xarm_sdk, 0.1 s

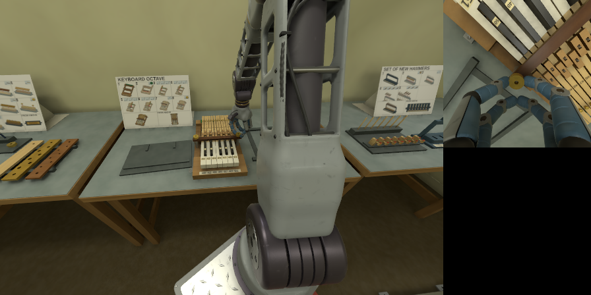R 726 -281 99, 1 -6 -100, 96 26 -1, 20, tips 19 -19 147, 18 18 147, -18 7 143, -18 -7 143. Base. Head -35 43. Camera 289 142 542, 60 -42 -68, -58 -82 0
arm.set_servo_cartesian([726.0, -281.5, 98.7, -179.6, 3.6, 105.3])
arm.set_gripper_position(138)
arm.move_thumb(18.6, -18.6, 146.7)
arm.move_index(18.4, 17.9, 146.5)
arm.move_middle(-18.4, 6.5, 143.0)
arm.move_ring(-18.4, -7.4, 143.3)
base.move(0.0, 0.0, 0.0)
head.move(-35.2, 42.5)

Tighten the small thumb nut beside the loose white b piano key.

arm.set_servo_cartesian([717.6, -281.4, 98.7, -179.5, 3.8, 75.1])
arm.set_gripper_position(39)
arm.move_thumb(18.6, -10.3, 143.5)
arm.move_index(18.9, 8.9, 144.0)
arm.move_middle(-18.4, 9.1, 144.0)
arm.move_ring(-18.4, -9.8, 144.1)
